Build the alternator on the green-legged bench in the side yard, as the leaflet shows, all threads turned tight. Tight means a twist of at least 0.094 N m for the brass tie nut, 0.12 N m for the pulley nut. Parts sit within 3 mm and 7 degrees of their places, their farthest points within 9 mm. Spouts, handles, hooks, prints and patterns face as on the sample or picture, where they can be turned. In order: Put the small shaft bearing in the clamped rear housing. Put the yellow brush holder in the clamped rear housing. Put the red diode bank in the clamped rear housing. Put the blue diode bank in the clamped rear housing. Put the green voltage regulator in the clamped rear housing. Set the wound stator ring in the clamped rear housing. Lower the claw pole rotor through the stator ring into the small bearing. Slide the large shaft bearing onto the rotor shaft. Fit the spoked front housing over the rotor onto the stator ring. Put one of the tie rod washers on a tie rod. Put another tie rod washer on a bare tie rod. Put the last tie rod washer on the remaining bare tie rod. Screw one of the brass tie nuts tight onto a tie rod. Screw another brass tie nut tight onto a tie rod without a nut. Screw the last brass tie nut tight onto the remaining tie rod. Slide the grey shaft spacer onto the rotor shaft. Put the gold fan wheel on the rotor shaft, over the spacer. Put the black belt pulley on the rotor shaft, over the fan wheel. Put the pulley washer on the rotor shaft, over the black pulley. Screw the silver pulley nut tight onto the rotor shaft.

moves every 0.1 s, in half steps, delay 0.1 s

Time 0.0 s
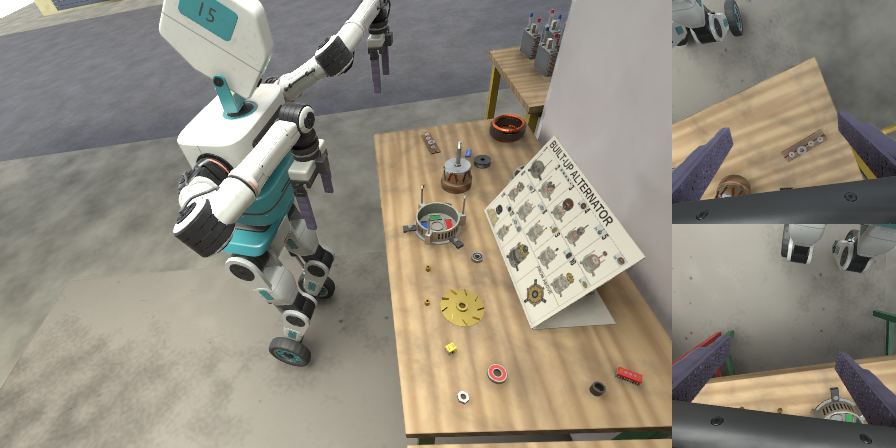C545 R464661423500600500531500595128e422607362 L519651570500600500531500595128e483596504

hold
Le509514499
Le521534498
Le528550498
Le530554502
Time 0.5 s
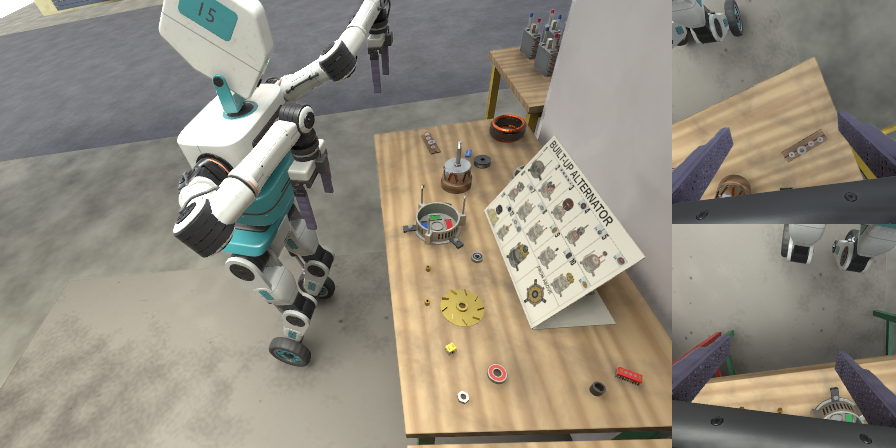C545 R464661423500600500531500595128e422607362 L519651570500600500531500595128e485600504

Le531556506
Le527554508
hold
hold
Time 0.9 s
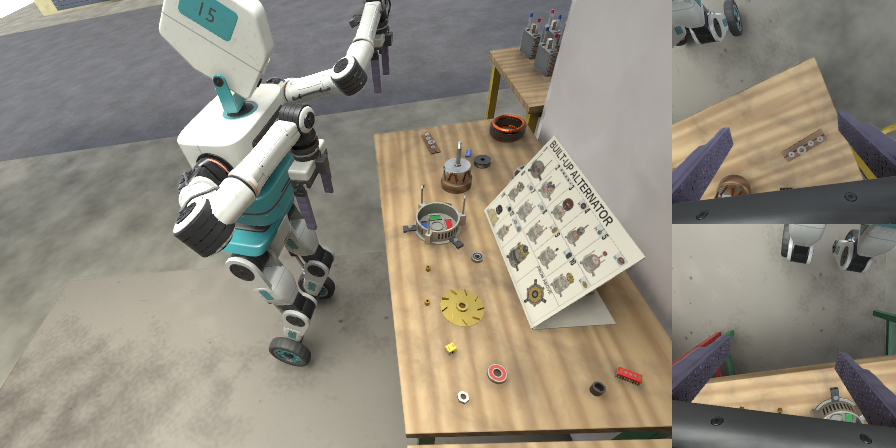C545 R464661423500600500531500595128e422607362 L519651570500600500531500595128e492612505

hold
hold
hold
B502500497
B506500488
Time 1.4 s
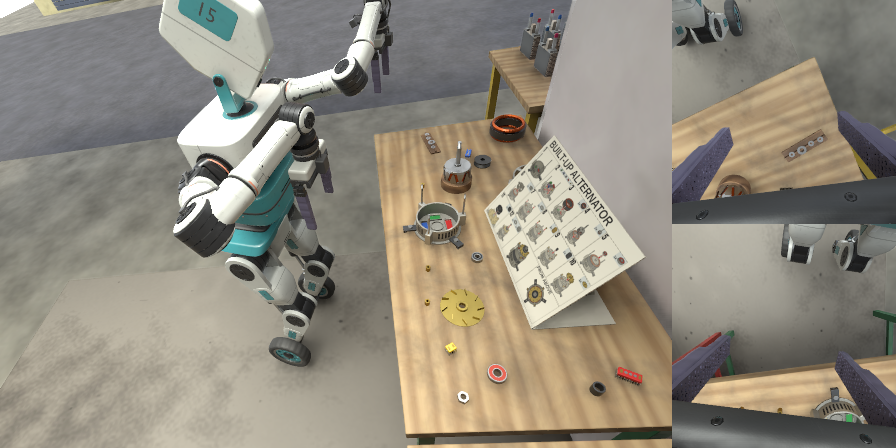C545 R464661423500600500531500595128e422607362 L519651570500600500531500595128e492612505

B513500475
L502500496 B520499461
R501502497 B525499450
L502500496 B530498441
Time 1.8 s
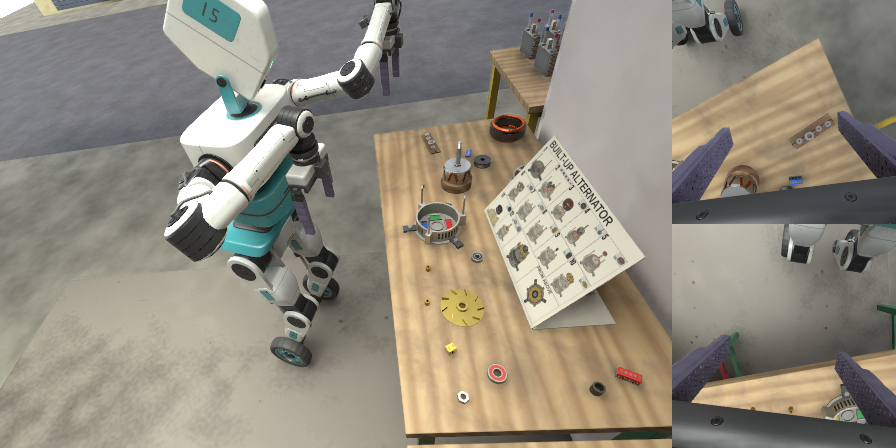C545 R464661417500600500537500593128e418607359 L529651559500600500537500593128e498612497

R499500498 B534498434
B536498429
L502500496 B537498426
B537497427
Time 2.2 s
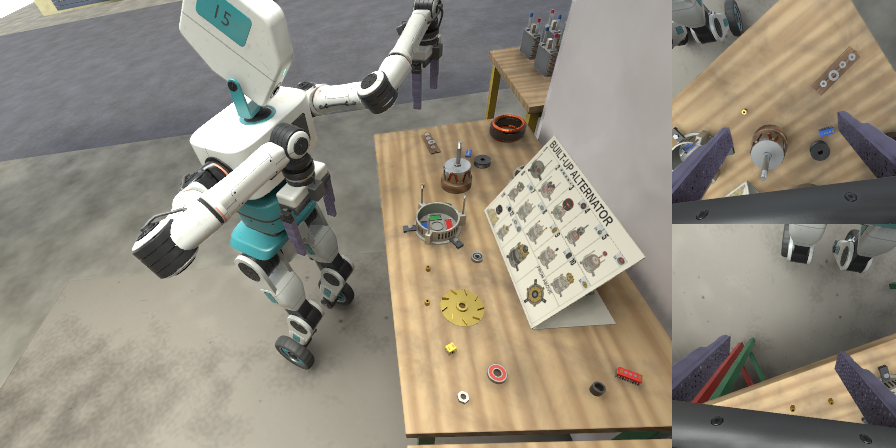C545 R461661399500600500555500584128e405607351 L554651525500600500555500583128e511612471

B535497430
B533498435
L499500503 B529499442
B524499452
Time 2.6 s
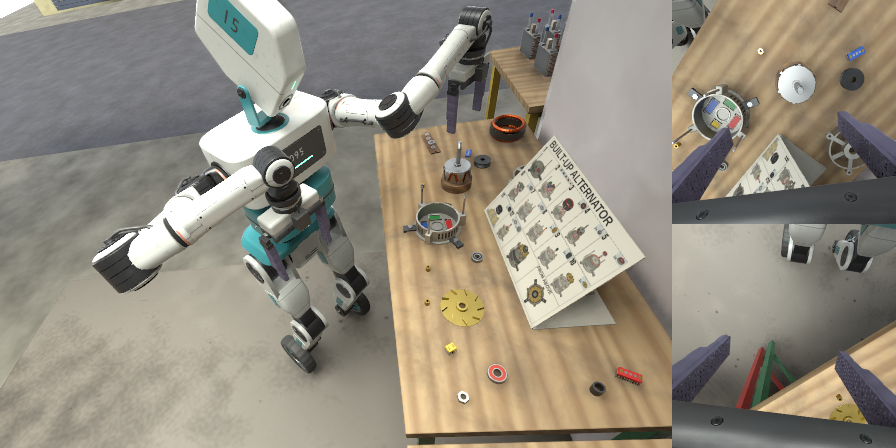C545 R455661381500600500572500570128e389607346 L573651484500600500572500570128e519613440

B518499464
L498498504 B512499476
B505500489
R502498503 L499500506
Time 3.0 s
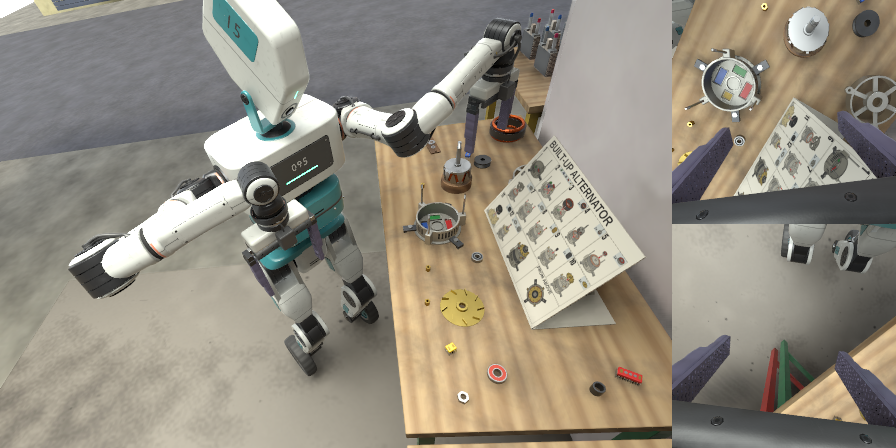C545 R450661371500600500579500561128e381607345 L579651460500600500580500561128e520613423

R502498503
hold
L501500497
hold
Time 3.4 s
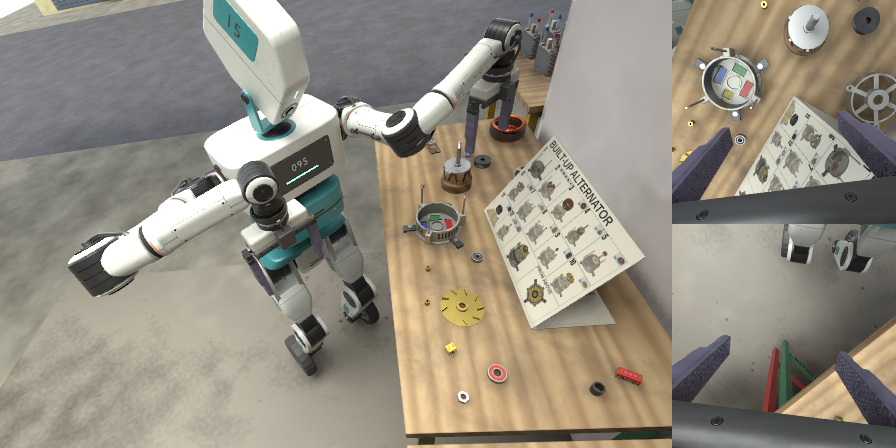C545 R450661372500600500580500560128e381607345 L579651460500600500580500560128e520612423

hold
hold
B497500492
B491500475
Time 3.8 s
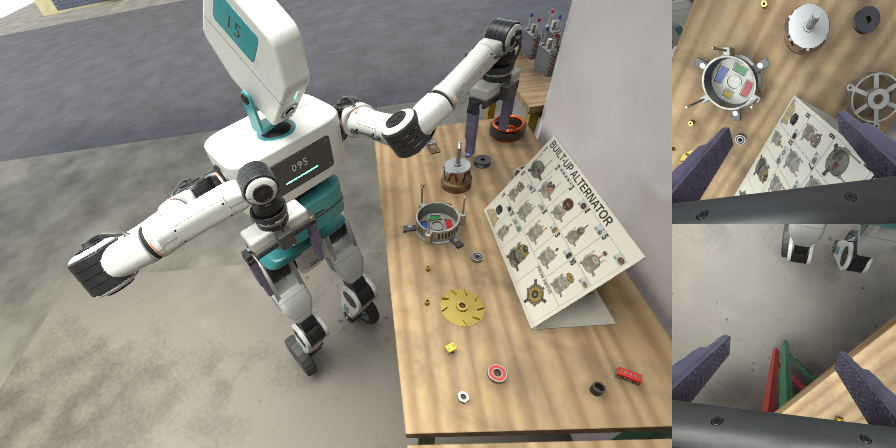C545 R450661372500600500580500560128e381607345 L579651460500600500580500560128e520612423

L497498499 B486500459
B484501453
R497500499 B485501459
B491500474
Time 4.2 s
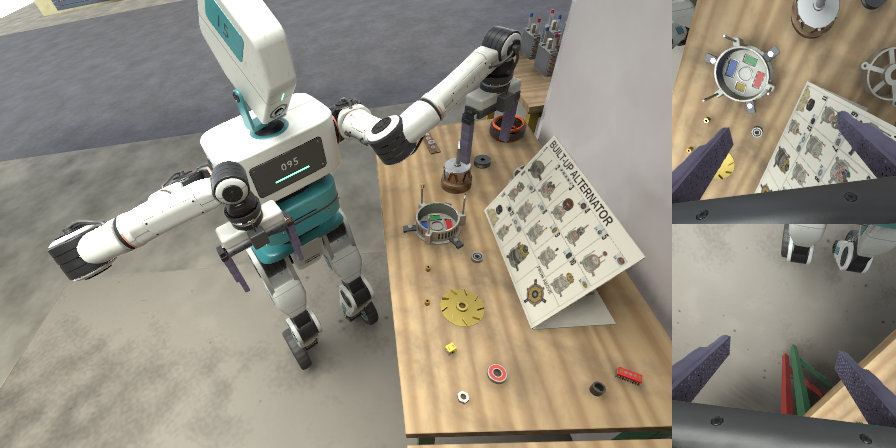C545 R435661375500600500587500550128e366607356 L574651447500600500587500550128e513612418

R503500501
hold
hold
L501500502
